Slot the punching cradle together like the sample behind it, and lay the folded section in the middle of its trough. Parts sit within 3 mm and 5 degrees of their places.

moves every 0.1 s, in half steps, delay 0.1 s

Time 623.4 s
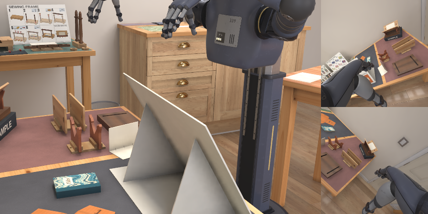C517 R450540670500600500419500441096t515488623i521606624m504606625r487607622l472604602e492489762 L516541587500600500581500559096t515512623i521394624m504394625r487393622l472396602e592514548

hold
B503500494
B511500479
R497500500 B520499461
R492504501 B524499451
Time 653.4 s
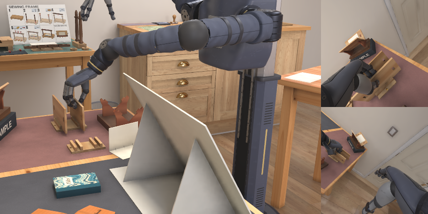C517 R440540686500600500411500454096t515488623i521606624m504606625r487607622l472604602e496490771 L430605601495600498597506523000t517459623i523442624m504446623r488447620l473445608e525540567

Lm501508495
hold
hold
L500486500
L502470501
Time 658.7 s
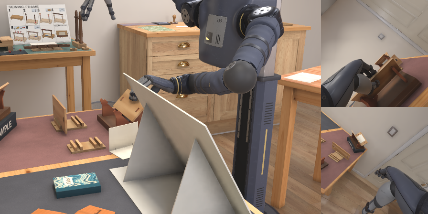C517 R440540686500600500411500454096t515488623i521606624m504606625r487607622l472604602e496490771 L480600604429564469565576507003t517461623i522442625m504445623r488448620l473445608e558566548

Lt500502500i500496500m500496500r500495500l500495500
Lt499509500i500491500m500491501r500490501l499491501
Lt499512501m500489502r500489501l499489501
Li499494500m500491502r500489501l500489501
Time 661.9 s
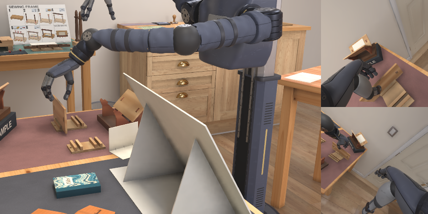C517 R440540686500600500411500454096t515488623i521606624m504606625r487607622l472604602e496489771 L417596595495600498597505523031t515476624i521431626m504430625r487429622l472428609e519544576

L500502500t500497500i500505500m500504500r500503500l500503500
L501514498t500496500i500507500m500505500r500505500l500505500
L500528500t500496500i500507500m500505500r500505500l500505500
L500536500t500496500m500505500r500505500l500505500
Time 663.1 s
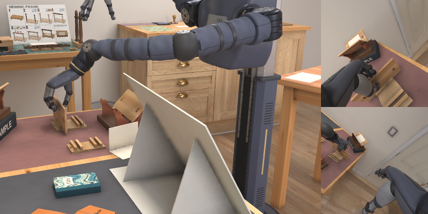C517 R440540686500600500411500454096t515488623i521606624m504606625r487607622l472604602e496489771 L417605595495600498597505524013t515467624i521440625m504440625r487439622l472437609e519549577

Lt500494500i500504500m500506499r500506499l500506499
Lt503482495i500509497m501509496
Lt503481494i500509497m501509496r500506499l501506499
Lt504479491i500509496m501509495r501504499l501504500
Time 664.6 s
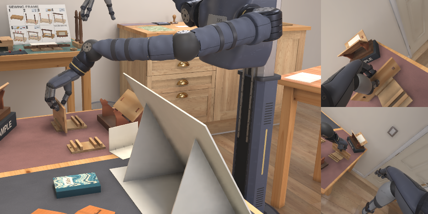C517 R440540686500600500411500454096t515488623i521606624m504606625r487607622l472604602e496489771 L417605595495600498597505523000t517459623i522442624m504446623r488447620l473445608e519549577

L502484501
L502472501
L504464500500500496500
L513464498503500490500
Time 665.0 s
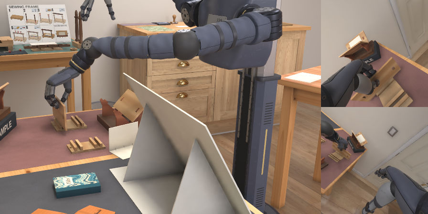C517 R440540686500600500411500454096t515488623i521606624m504606625r487607622l472604602e496489771 L417603595495600498597505523000t517459623i522442624m504446623r488447620l473445608e519548576

L524466497508500484500
L538472497513500475500
L547474497514500469500
L551472497516500465500
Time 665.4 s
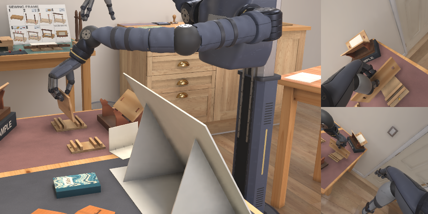C517 R440540686500600500411500454096t515488623i521606624m504606625r487607622l472604602e496489771 L422596595507600503597493523000t517459622i522442625m504446623r488447620l473445608e520544575

L554470496517500464500e497476501
L554470496518500465500e495476502
L554470496518500465500e493480505
L554474496518500462500e494482511
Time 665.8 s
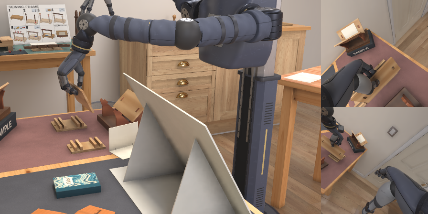C517 R440540686500600500411500454096t515488623i521606624m504606625r487607622l472604602e496489771 L434589595532594515592466521000t517459622i522442625m504446623r488447620l473445608e520539574

L553474498517500464500e494486512
L554480496517500464500
L556500497517500464500
L554524496517500464500
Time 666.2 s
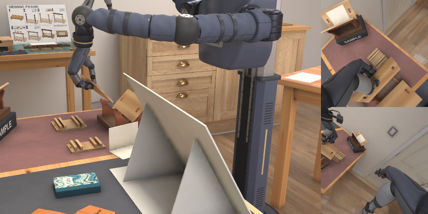C517 R440540686500600500411500454096t515488623i521606624m504606625r487607622l472604602e496490771 L447584594555580526579441515000t517459622i522442625m504446623r488447620l473445608e519537576

L547546497515500467500
L538558497511500474500
L524554501508502484500
L511542501
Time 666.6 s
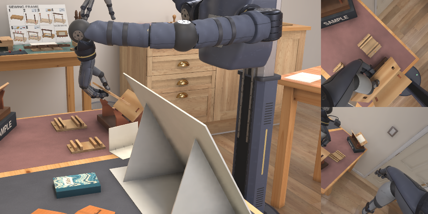C517 R440540686500600500411500454096t515488623i521606624m504606625r487607622l472604602e496490771 L457591594571561534563423507000t517459622i522442625m504446623r488447620l473445608e518543578

L503522499
hold
L500500500
hold
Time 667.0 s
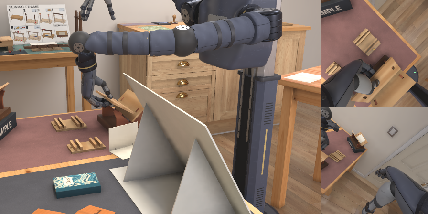C517 R440540686500600500411500454096t515488623i521606624m504606625r487607622l472604602e496490771 L459597594573559534561421506000t517459622i522442625m504446623r488447620l473445608e518546579

L500500500
L501502498501500503500
L501506498502500505500
L502508496502500505500
L501506498502500505500
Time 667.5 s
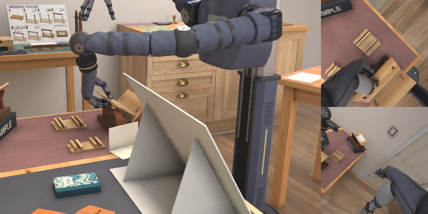C517 R440540686500600500411500454096t515488623i521606624m504606625r487607622l472604602e496490771 L459598594572560535563422505000t517459622i522442625m504446623r488447620l473445608e519547578

hold
hold
L500500500
hold
hold
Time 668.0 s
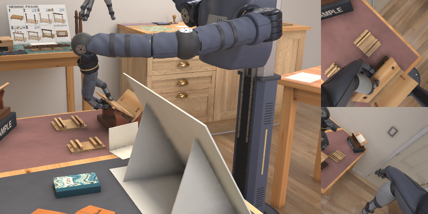C517 R440540686500600500411500454096t515488623i521606624m504606625r487607622l472604602e496490771 L459599594571562535564424505000t517459622i522442625m504446623r488447620l473445608e520548576

L498502499
hold
L498504499
L498504499499500502500
L500504500498500504500
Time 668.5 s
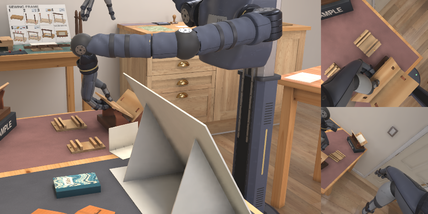C517 R440540686500600500411500454096t515488623i521606624m504606625r487607622l472604602e496490771 L458599593571562535564424505000t517459622i522442625m504446623r488447620l473445608e519548577

L503502499496500507500
L504500500493500517500
L504498500491500522500e537498447
L504496500492500520500
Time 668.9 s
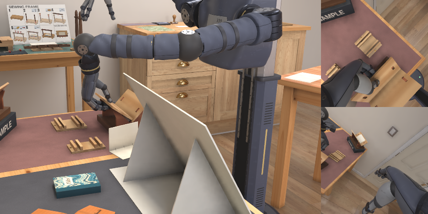C517 R440540686500600500411500454096t515488623i521606624m504606625r487607622l472604602e496490771 L458600593566567533569428507000t517459622i522442625m504446623r488447620l473445608e523549572

L504498502492500516500
L501500503495500509500
hold
hold
